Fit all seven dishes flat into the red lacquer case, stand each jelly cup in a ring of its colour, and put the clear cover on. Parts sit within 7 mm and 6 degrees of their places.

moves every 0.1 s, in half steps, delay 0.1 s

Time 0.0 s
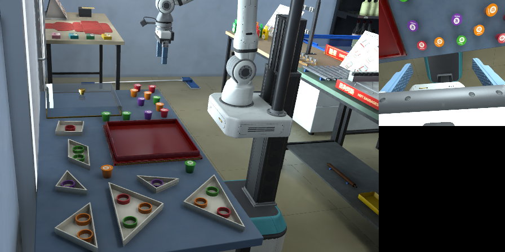C524 R477617683499600500475500597110e561525702

hold
B500500503
B500500509
B500500520
B500500534
R501500498 B500500547
B500501560
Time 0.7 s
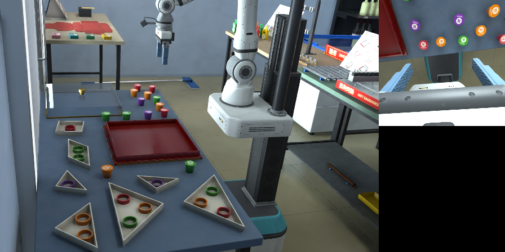C524 R477617681499600500473500596110e562525702

B500501573
B501501583
R501500498 B501502593
B501502604
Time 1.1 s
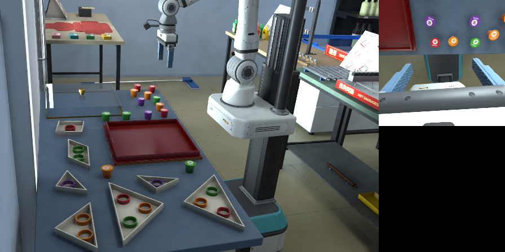C524 R482617668499600500461500592110e562525700

R502498501 B501503614
R501498498500498500500 B503504617
B500502619
B500503623
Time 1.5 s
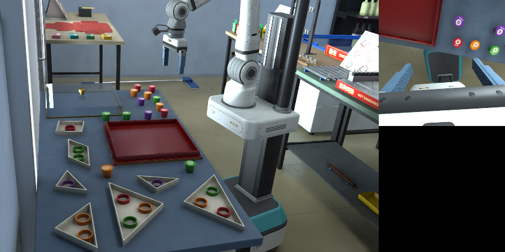C524 R492617647499600500442500582110e564525696

B502507620
B500504615
B498502611
B501508600
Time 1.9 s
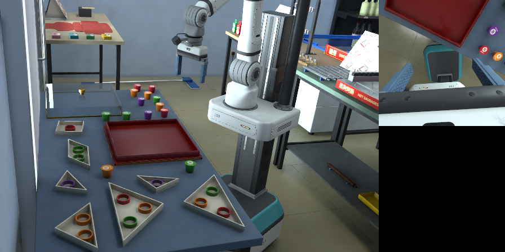C524 R510618626500600500422500563110e567525692

B499506594
B499505591
B503509581
B502507567
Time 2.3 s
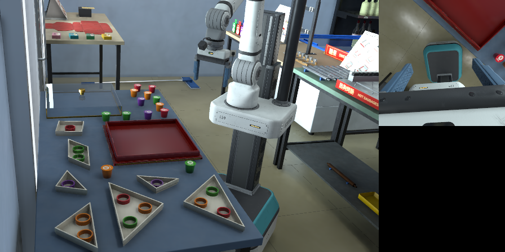C524 R530616615500600499410501544110e571525690

R494500506 B500505558
R494496511 B501507550
B500507541
R497500501500502500500 B500507532
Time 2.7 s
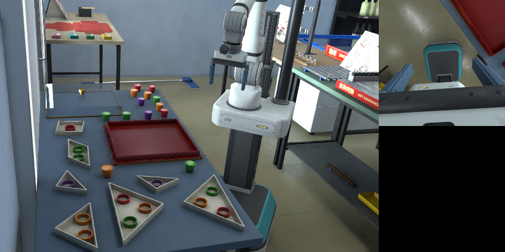C524 R543617607500600499405500532110e573525688

hold
R502502496 B503508512
R497500501 B508508512
B514508513
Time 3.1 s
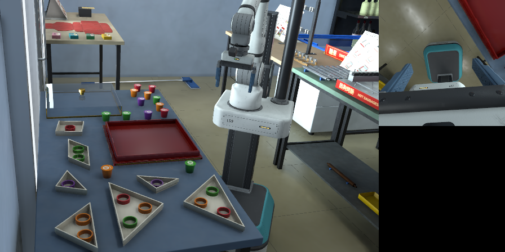C524 R548617604500600500404500527110e574525687

B520507512
B527507513
R498500499 B534507514
B538506518
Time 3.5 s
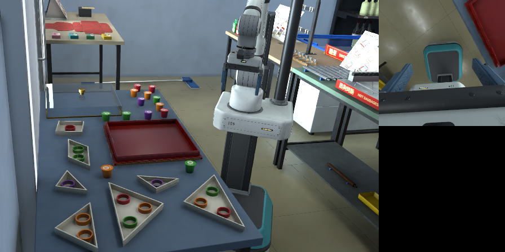C524 R553617595500600499402500521110e574525678

B543506523
R502500501 B547506528
B551506531
B554506534
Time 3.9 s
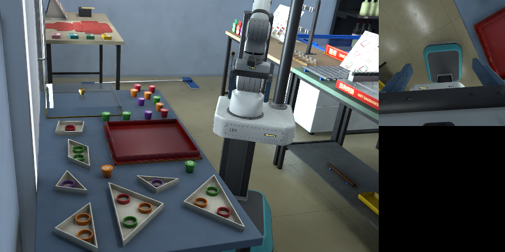C524 R558617576500600499401500513110e572525661

B557506536
B559507539
R501500498 B559506541
B558507543
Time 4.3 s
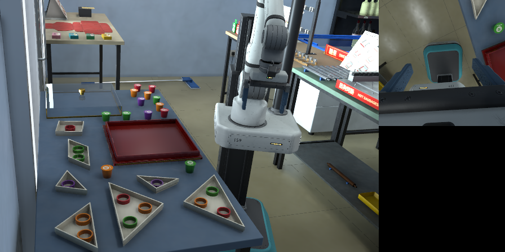C524 R568617552500600499400500503110e573525638

B557507541
B556508540
B553508538
B550509537
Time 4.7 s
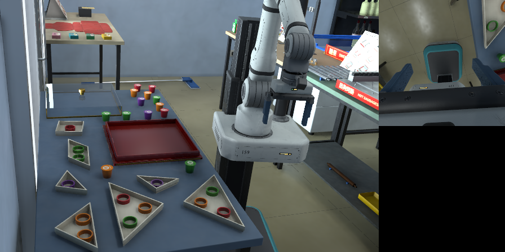C524 R581617528500600499400500491110e575525614

B545509532
B542510529
B537510524
B531510520
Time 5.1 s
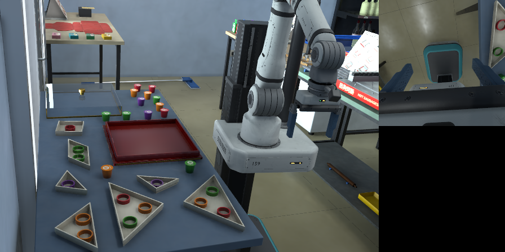C524 R594617509500600499402500481110e580525595

B525511515
R499500502 B519511509
B513512502
B507512497
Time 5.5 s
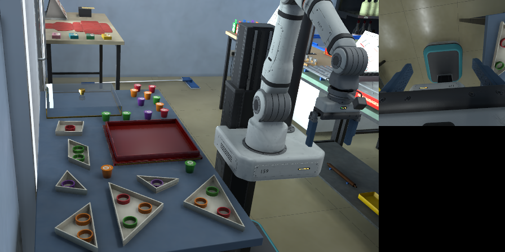C524 R604617499500600499403500474110e583525584

hold
hold
hold
hold
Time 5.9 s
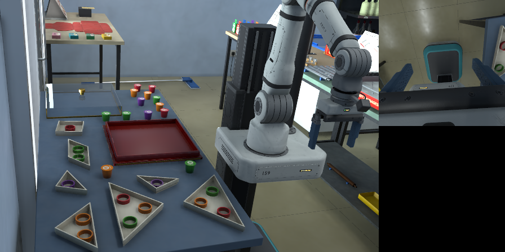C524 R604617497500600499403500474110e584525582

hold
R483512502500512500487 B500500500
R461524504502524501500
R441538505502536501500
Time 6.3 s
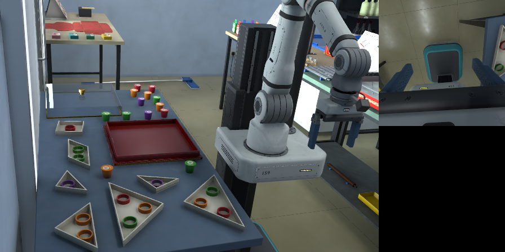C524 R603618498500600499403500476110e584525582

R426546506500546500500
R415554507500554500500
R408560508500558500500
R405564508499560502500
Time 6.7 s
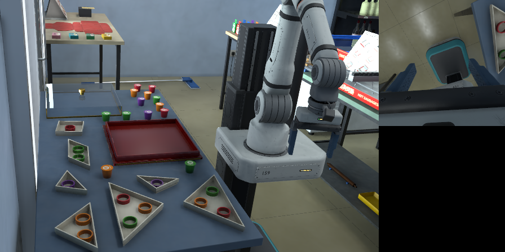C524 R589627499500600500400500506097e583525580

R402564509499562502500
R402562509501562503500
R403564508501562503500
R403564508501560503500
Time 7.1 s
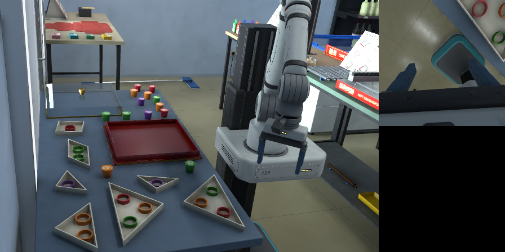C524 R570640500501600500412500547097e580526574

R402562509499562502500
R403562508499562502500
R405562508499560502500
R415556507499554502500
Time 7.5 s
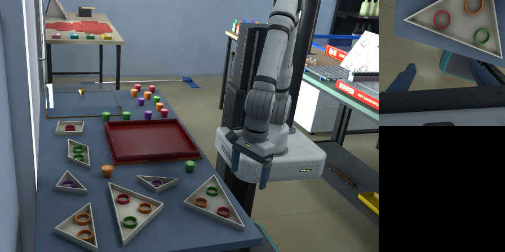C524 R550653502500600500440500580097e573528563

R426548506499546502500
R446536503501534503500
R461524502501524503500
R479512500
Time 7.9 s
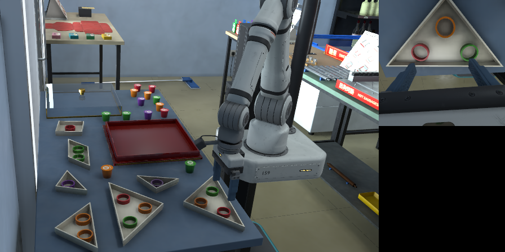C524 R535663503500600500469500595097e564532555

hold
R500500500500500500500
hold
hold
R503512504500502500500
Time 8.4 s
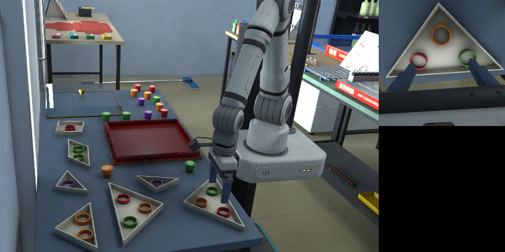C524 R533664504500600500474500596097e562533553

R504528505
R504538505500502500500
R503538504
R501530503
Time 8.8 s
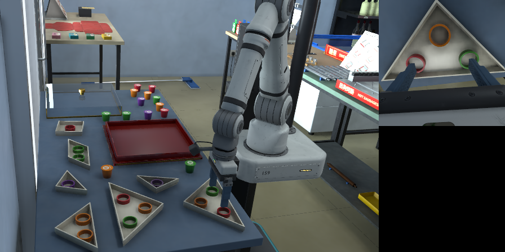C524 R533669504500600500475500597097e560534550

R500522500
hold
hold
hold
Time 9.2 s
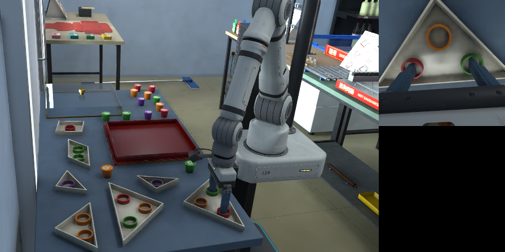C524 R533674504500600500475500597097e558536547

R500500500500500500475
hold
hold
hold
hold
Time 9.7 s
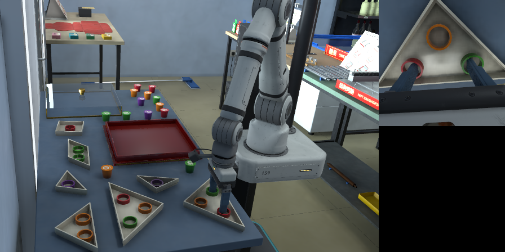C524 R533674504500600500475500597085e558536547

hold
R500498500
R500490500
R499480502500502500500
R494468508500506500500
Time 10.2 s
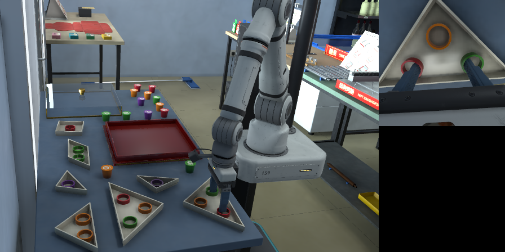C524 R533673504500600500475500597082e559536547

R485460519500512500500
R471458537500524500500
R460458554499534502500
R451460567500542500500
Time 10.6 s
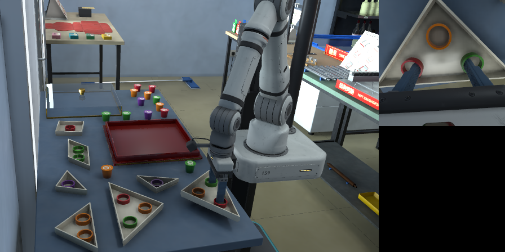C524 R530666508500600500484500599082e561533554

R445462575500548500500
R440474579502552501500
R438486583502554501500
R437496584502554501500
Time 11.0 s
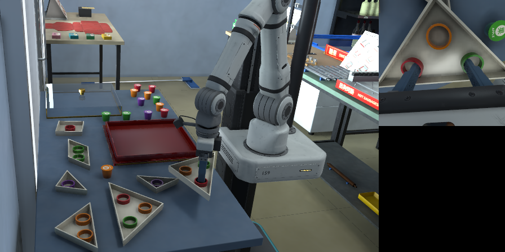C524 R520659522500600499516501599082e561529566

R436500586502554501500
R436504586502554501500
R437504584502554501500
R435506583502554501500
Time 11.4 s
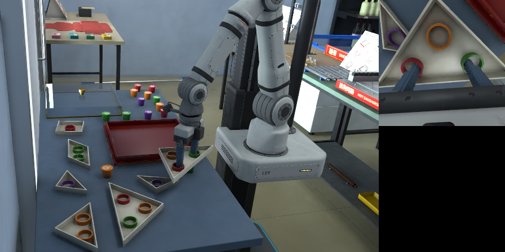C524 R507659540500600500551500586082e557529572

R434506585502554501500
R434508585502554501500
R435508583501554503500
R445508575501548503500
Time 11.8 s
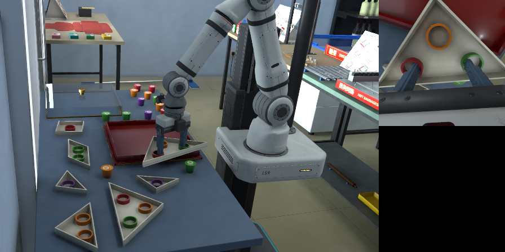C524 R494660557501600500580500561082e550531577

R453506563502540501500
R464506547502530501500
R474504532502522501500
R487502516
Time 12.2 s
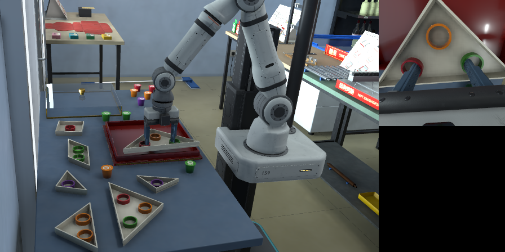C524 R484661570500600500594500535082e544533581

hold
hold
hold
R499508502500502500500
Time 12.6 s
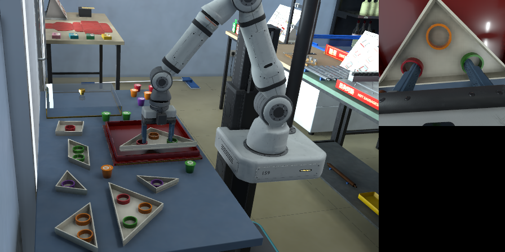C524 R483662572500600500595500531082e543533581

R496518503
R497526501
R500526500
R502524501
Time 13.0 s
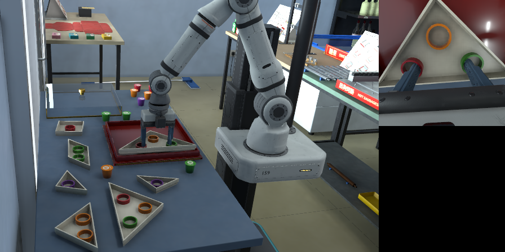C524 R482666572500600500595500530082e540534581

R500522500
R500518500
R500512500
hold
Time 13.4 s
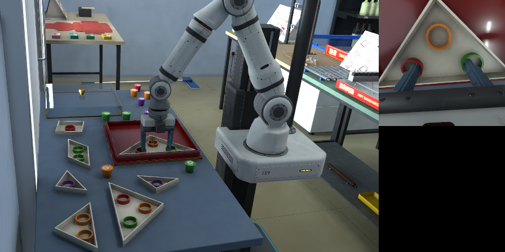C524 R482670572500600500595500530082e536536580

hold
R500502500500500500510
R500502500500500500507
hold
hold
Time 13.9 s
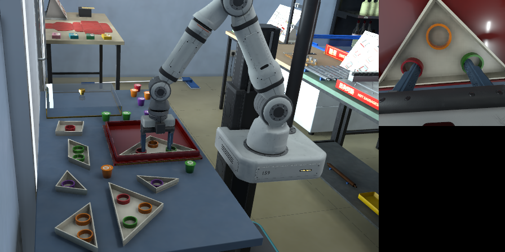C524 R482671572500600500595500530085e535537580

R500496500
R500480500
R499462497
R499450484500496500500
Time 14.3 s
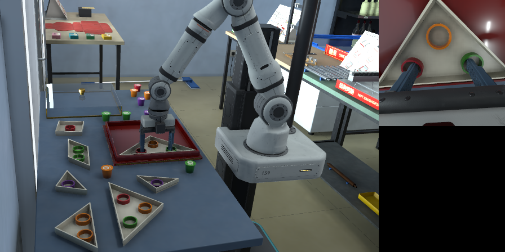C524 R482669572500600500595500530089e536536581

R496450464500490500500
R495464432500482500500
R494484409500476500500
R493498394500474500500
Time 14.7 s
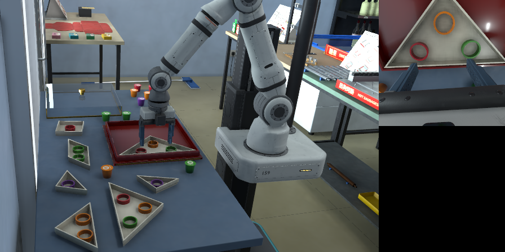C524 R482660565500600500593500536089e543533579

R494502392500474500500
R494502392500472500500
R494504392500472500500
R492506392498472499500
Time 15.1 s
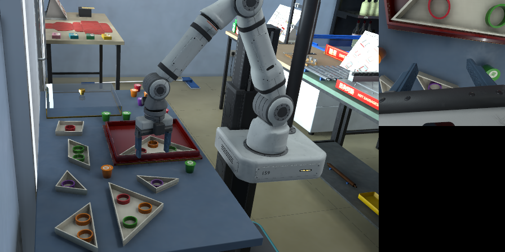C524 R480660544500600501585500553089e541536569

R494506392498474499500
R492506392497472501500
R494506392499472502500
R494506392500472500500
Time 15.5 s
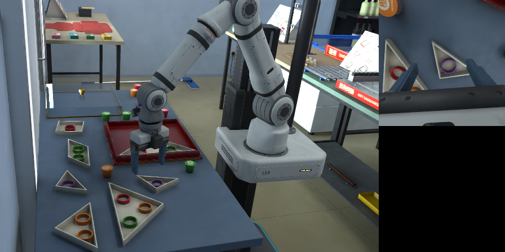C524 R479661522500600501573500568089e537540559

R494506392498474499500
R492508392498474499500
R492508396498474499500
R493508406500476500500
